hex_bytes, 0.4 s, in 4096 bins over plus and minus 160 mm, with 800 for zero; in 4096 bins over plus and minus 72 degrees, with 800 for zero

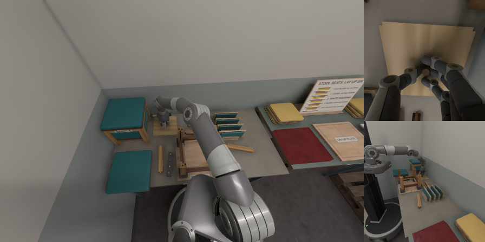R -150 934 629, 0 100 1, -8 -1 100, 17, tips 0 -17 175, 30 2 176, 0 23 178, -30 3 176. Base. Head 19 55. Camera 964, 0 82 58, 100 0 0

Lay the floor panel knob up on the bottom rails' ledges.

80280546A800800800FCB8008008008008008008007E67FF800800800800800800800800
